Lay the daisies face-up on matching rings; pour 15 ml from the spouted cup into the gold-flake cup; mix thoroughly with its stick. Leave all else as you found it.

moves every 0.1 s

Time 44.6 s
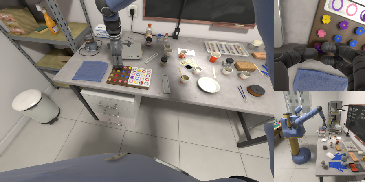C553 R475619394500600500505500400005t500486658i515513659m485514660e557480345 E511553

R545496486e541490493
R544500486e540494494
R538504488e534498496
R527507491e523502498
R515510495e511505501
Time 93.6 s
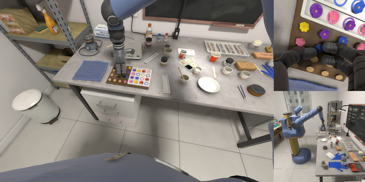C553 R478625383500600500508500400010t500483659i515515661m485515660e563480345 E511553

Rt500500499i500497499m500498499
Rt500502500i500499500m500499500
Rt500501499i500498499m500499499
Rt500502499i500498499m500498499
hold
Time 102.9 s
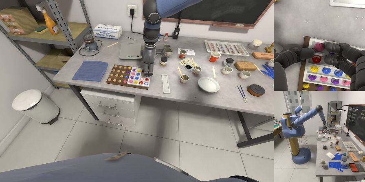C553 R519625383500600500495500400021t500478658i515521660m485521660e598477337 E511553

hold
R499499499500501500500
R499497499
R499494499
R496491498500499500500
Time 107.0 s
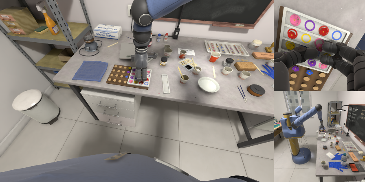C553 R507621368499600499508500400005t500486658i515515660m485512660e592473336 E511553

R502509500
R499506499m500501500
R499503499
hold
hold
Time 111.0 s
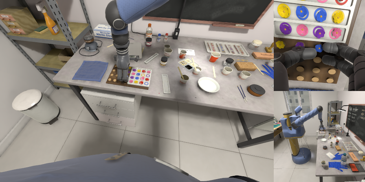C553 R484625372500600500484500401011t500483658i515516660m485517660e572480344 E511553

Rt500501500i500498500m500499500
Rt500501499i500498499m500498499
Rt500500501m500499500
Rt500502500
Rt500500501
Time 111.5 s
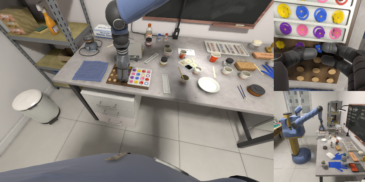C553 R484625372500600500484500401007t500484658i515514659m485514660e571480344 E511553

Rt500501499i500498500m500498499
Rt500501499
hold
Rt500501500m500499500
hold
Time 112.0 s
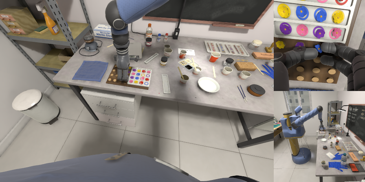C553 R484625372500600500484500401005t500485657i515512659m485513659e571480344 E511553

hold
R499497499
R499495499
R499493499i500501501
R499492499m500501501
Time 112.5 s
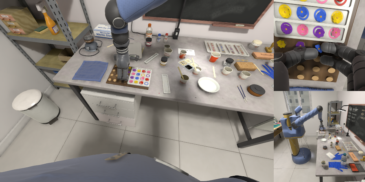C553 R484624372500600500484500401004t500486658i515512659m485512659e572479344 E511553

R503490498t500500501
R508488496
R518488491e519490491
R530491486e528489489
R538494483e537492488
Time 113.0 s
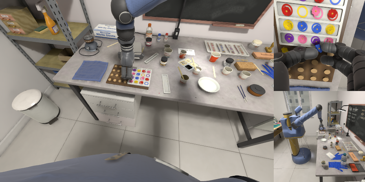C553 R493618368500600500484500401005t500486658i515513660m485513660e581473339 E511553

R542497481e540495488
R541502481e538499489
R536506483e533502491
R525509488e522505496
R514510493e511506501
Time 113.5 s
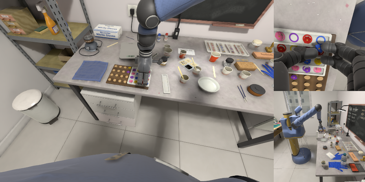C553 R512620359499600500484500401005t500486658i515513660m485513660e599472334 E511553

R505510497
R500508498
R499504499
hold
R499499499
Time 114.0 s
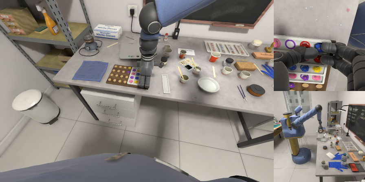C553 R514625358500600500484500401005t500486658i515513660m485513660e599475335 E511553

hold
hold
Rt500499500i500501500m500501500
Rt500496500i500504500m500504500
Rt500493500i500507500m500507500
Rt500493500i500507500m500507500
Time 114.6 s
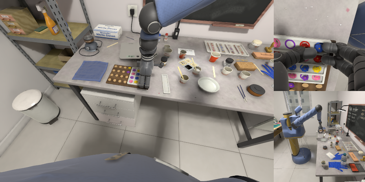C553 R514625358500600500484500401012t500482659i515516660m485516660e599475335 E511553

hold
hold
hold
hold
hold
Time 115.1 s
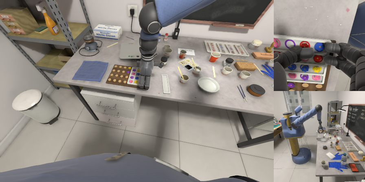C553 R514625358500600500484500401021t500477658i515521660m485521660e599475335 E511553

hold
R499498500
R499495500
R497492501
R493490504
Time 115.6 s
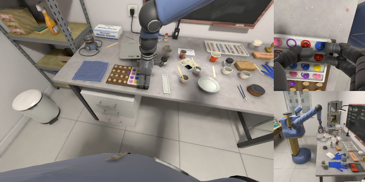C553 R514623359500600500484500401021t500477659i515521660m485521660e599474334 E511553

R486490510
R479490516500501500500
R472493522e476501508
R467495526501501500500e469503510
R466498527501501500500e469507512
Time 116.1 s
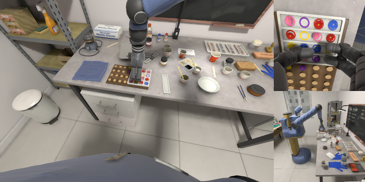C553 R501619369500600500483500402021t500477659i515521660m485521660e588473337 E511553

R466501526500501500500e469510513
R470504524501501500500e471512513
R474507520501501500500e475513512
R481508514e483512509
R490509507e491510507
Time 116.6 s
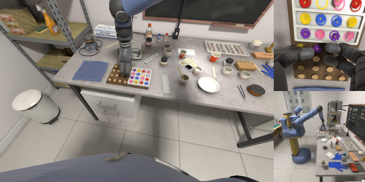C553 R487622381501600499481500402021t500477659i515521660m485521660e573479343 E511553

R496508502e497508505
R498506500e500507504
R499504499e501505503
Re501502501
R499499499
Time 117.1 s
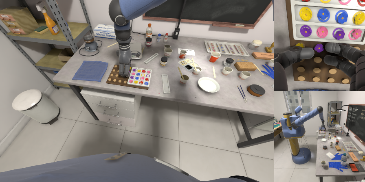C553 R486625382500600500481500402021t500477659i515521660m485521660e572481345 E511553

hold
Rt500502500i500499500m500499500
Rt500506500i500495500m500495500
hold
Rt500504500i500495500m500495500
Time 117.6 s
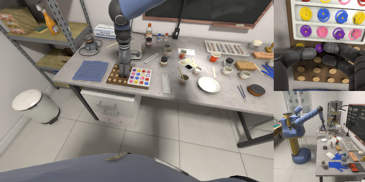C553 R486625382500600500481500402012t500483659i515517660m485517660e571481345 E511553

Rt500498500i500499500m500499500
Rt500500499i500498499m500499499
Rt500501499m500498499
Rt500500499i500499500m500499500
Rt500501500i500498500m500498500
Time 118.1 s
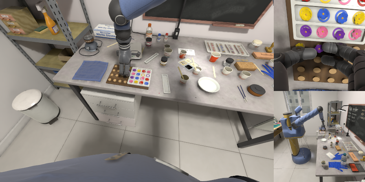C553 R486625382500600500481500402010t500483658i515515660m485515659e571481345 E511553

Rt500501500
Rt500502500
R499498500t500500501
R499495500t500502500i500499500m500499500
R499493499t500499501i500501501m500501501
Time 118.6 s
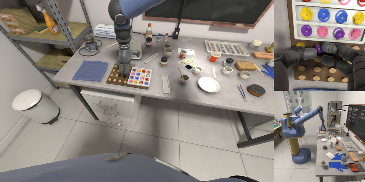C553 R486624382500600500481500402007t500484658i515513660m485513659e572480344 E511553

R499492499t500502499i500499500m500499500
R503490498t500502499i500498499
R509489497500501500500i500498499
R519489495m500499500
R531490493e528491490
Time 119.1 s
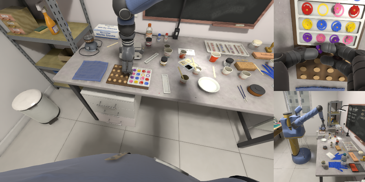C553 R493619381500600500480500402004t500486657i515512659m485512659e577477342 E511553

R540493491e535491488
R544497489i500501500e540495488
R542501490t500500501m500501500e537499490
R537505491t500499501i500501501e531502492
R527508493e522504496
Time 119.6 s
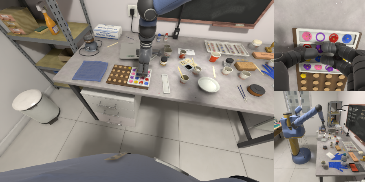C553 R515620376499600500480500402005t500486658i515513660m485513660e597474335 E511553

R515511495e511507501
R505510498e502508504
R500508500
R499504500
R499501499
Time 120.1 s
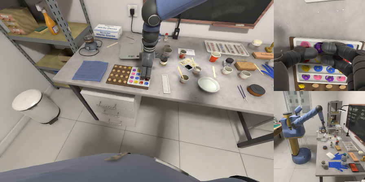C553 R517624375500600500480500402006t500485658i515513660m485513660e599477336 E511553

hold
hold
hold
hold
hold
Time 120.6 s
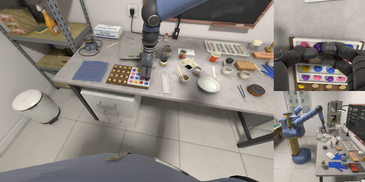C553 R517624375500600500480500402006t500485658i515513660m485513660e599477336 E511553

Rt500499500i500501500m500501500
Rt500496500i500504500m500505500
Rt500493500i500507500m500507500
Rt500493500i500507500m500507500
hold
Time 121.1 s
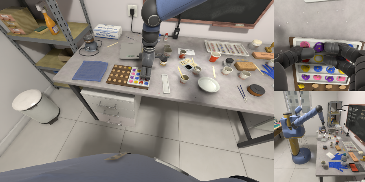C553 R517624375500600500480500402019t500478658i515520660m485520660e599477336 E511553

hold
hold
hold
hold
hold
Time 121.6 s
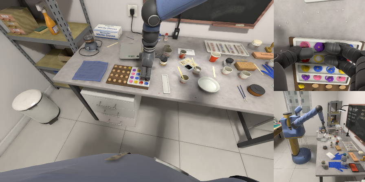C553 R517624375500600500480500402022t500477658i515521660m485521660e599477336 E511553

R499497499
R499494499
R497491501
R493490503
R484490508500501500500
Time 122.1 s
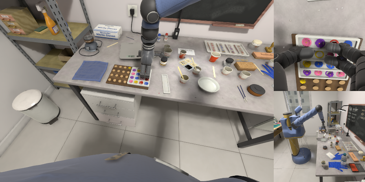C553 R515621376500600500480500402022t500477658i515521660m485521660e599475335 E511553

R476490513500502500500
R470492517500503500500e473502509
R465495519500504500500e468504511
R464499520500504500500e467508513
R465502519501503500500
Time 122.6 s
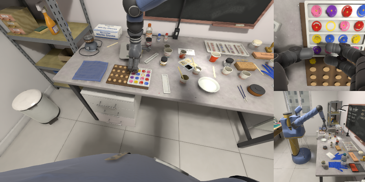C553 R498619387500600499474499404022t500477658i515521660m485521660e584476340 E511553

R468505517501503500500
R474507515501503500500
R482509510
R490510504
R496508501
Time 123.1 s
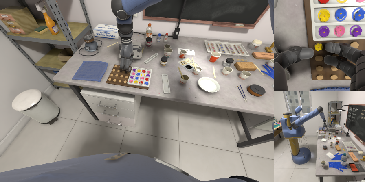C553 R488624393500600500471500404022t500477658i515521660m485521660e572483346 E511553

R499506500
hold
R499501499
hold
hold
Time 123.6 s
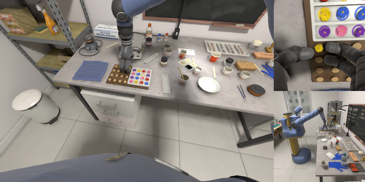C553 R488625393500600500471500404022t500477658i515521660m485521660e572484346 E511553

hold
Rt500504501i500497500m500498501
Rt500506500i500495500m500496500
Ri500495500m500495500
Rt500504500i500495500m500495500
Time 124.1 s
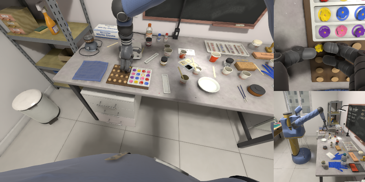C553 R488625393500600500471500404012t500482658i515517660m485517660e572484346 E511553

Rt500503500m500496500
Rt500500499i500499499m500499499
Rt500501499i500498499m500498499
Rt500501499i500498499
hold
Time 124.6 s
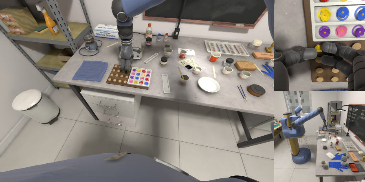C553 R488625393500600500471500404007t500484658i515513659m485514659e572484346 E511553

Ri500498500
R499498499t500501500m500499500
R499495499
R500493499
R503490497i500498499m500499500
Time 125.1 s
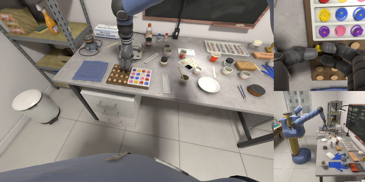C553 R488624393500600500471500404005t500485658i515513660m485513659e572483346 E511553

R507488494e507492495
R514487488t500501500i500499500e515489492
R522488483e524490491
R528493479m500500501e530492490
R530497477e531494490
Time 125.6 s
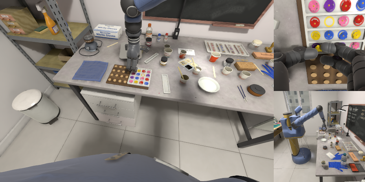C553 R500618384500600501471501404005t500485658i515512660m485512659e583477341 E511553

R529501478e530497492
R525504481e525501494
R516508487e516505498
R508510493e507507502
R502509497e502507504
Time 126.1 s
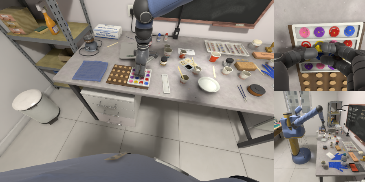C553 R510623377500600500471500404005t500485658i515512660m485512660e594477338 E511553

R499507499e500507505
R499504499e500505503
Re500504502
hold
hold
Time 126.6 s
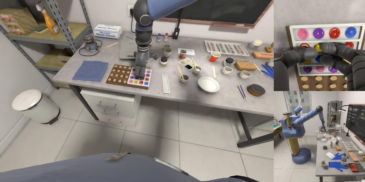C553 R510624377500600500471500404005t500485658i515512660m485512660e594479339 E511553

hold
hold
hold
hold
Ri500499500
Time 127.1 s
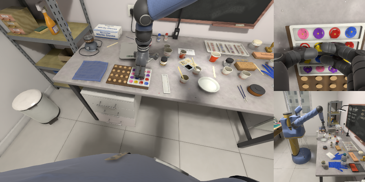C553 R510624377500600500471500404005t500485658i515512660m485512660e594479339 E511553

Rt500498500i500501500m500502500
Rt500497500i500503500m500503500
Rt500495500i500505500m500505500
Rt500493500i500508500m500507500
Rt500495500
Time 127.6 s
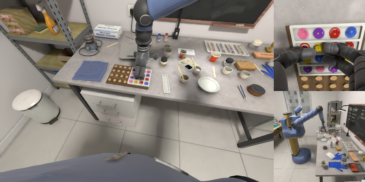C553 R510624377500600500471500404017t500479658i515518660m485518660e594479339 E511553

Rm500504500
hold
Rt500500501
hold
hold
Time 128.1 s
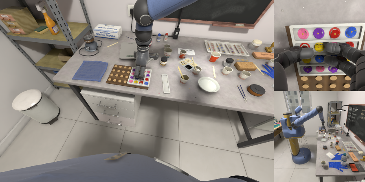C553 R510624377500600500471500404021t500477659i515521660m485521660e594479339 E511553

R499497500
R499494500
R499487499
R500478498e501487492
R501471497499499499500e499481488
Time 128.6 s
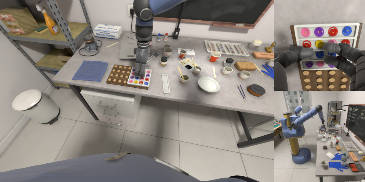C553 R510617376500600500471500404021t500478659i515521660m485521660e594475337 E511553

R504466494499497497500
R507465492499496494500
R508467490498495493500
R507473490498495493500
R505482493498496495500
